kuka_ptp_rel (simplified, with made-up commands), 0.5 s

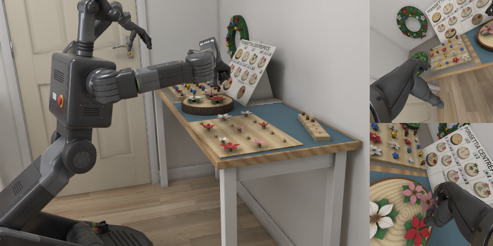R joints 107 17 -87 69 76 -64 22, 673 -18 99, 3 -6 -100, 85 53 0, 20, tips 17 23 106, 17 71 108, 6 44 68, -9 41 61, -21 40 55. L joints 117 73 -62 102 85 -98 28, 477 395 264, 0 0 -100, -100 0 0, 96, tips 15 12 123, 21 -106 124, 4 -106 125, -13 -107 122, -28 -104 102. Torso joints 158. Base. Camera -377 -1479 501, 48 82 -30, 85 -52 -5

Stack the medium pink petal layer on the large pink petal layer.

R: PTP_REL {A1 -0.29, A2 -5.17, A3 1.13, A4 -5.84, A5 0.53, A6 0.06, A7 -3.08}
R: GRIP(17.1)
L: PTP_REL {A1 0.08, A2 -0.09, A3 0.02, A4 0.08, A5 -0.02, A6 -0.10, A7 0.13}
